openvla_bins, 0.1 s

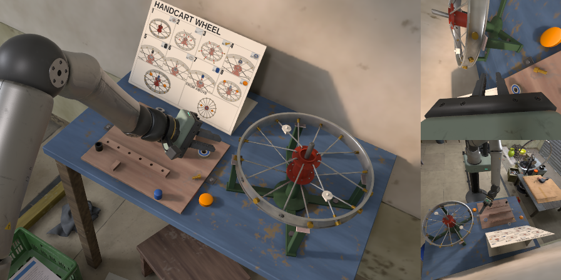R 7 7 1079, 80 23 55, -49 79 38, 22. Camera 916, 9 -66 -75

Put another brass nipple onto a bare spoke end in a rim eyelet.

125 132 128 105 105 114 50
